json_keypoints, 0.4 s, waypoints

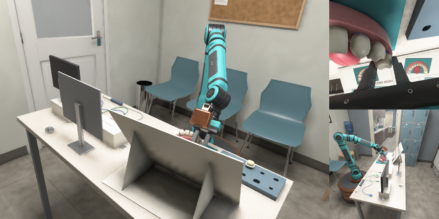R 593 151 64, 68 -3 -73, 5 100 0, 32. Base. Camera 1334 379 569, -80 -42 -42, -49 87 7
{"arm": {"points": [511.5, 155.6, 151.7, 592.0, 125.4, 64.0, 594.6, 177.6, 64.0]}, "base": [0.0, 0.0, 0.000]}

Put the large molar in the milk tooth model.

{"arm": {"points": [511.2, 155.8, 145.6, 592.4, 141.9, 57.8, 593.4, 161.8, 57.8]}}
